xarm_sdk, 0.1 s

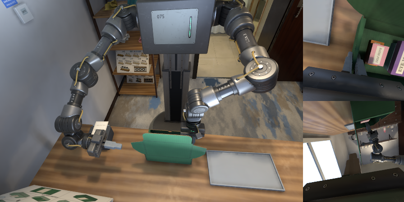R 636 -206 177, -2 98 -17, -100 -2 0, 0. L 515 112 47, 26 1 -97, 2 -100 0, 9. Base. Camera 948 57 817, -67 -18 -72, -16 98 -10
right.set_servo_cartesian([635.7, -206.4, 177.2, -179.3, 80.1, -88.0])
right.set_gripper_position(0)
left.set_servo_cartesian([514.9, 111.7, 47.1, 180.0, -15.0, 1.3])
left.set_gripper_position(67)
base.move(0.0, 0.0, 0.0)

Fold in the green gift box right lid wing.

right.set_servo_cartesian([635.1, -199.3, 176.5, -179.2, 80.1, -87.9])
right.set_gripper_position(1)
left.set_servo_cartesian([514.8, 111.8, 47.1, 180.0, -15.1, 1.3])
left.set_gripper_position(0)
